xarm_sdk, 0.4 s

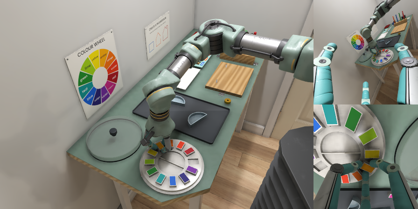R 495 -273 829, 2 0 -100, 50 -87 1, 22, tips 0 -18 145, 18 9 146, -17 9 146. L 425 107 1051, 23 -97 -7, -97 -22 -4, 142, tips 0 82 147, 71 -41 147, -71 -41 147. Base. Camera 476 229 1460, 4 -75 -66, -100 0 -6
right.set_servo_cartesian([494.7, -273.4, 828.8, 179.5, -0.8, 29.8])
right.set_gripper_position(130)
right.move_thumb(0.0, -17.9, 145.2)
right.move_index(17.6, 9.5, 146.3)
right.move_middle(-16.5, 9.0, 145.8)
left.set_servo_cartesian([424.8, 107.4, 1050.6, -151.0, -85.4, -106.0])
left.set_gripper_position(850)
left.move_thumb(0.0, 82.0, 146.6)
left.move_index(71.1, -41.0, 146.5)
left.move_middle(-71.1, -41.1, 146.5)
base.move(0.0, 0.0, 0.0)

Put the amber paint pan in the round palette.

right.set_servo_cartesian([494.7, -274.4, 846.7, 179.5, -0.7, 29.8])
right.set_gripper_position(173)
right.move_thumb(0.0, -22.1, 145.3)
right.move_index(20.9, 12.2, 146.2)
right.move_middle(-19.8, 11.7, 145.8)
left.set_servo_cartesian([424.7, 107.4, 1050.6, -152.1, -85.3, -104.9])
base.move(-0.1, 0.1, 0.0)
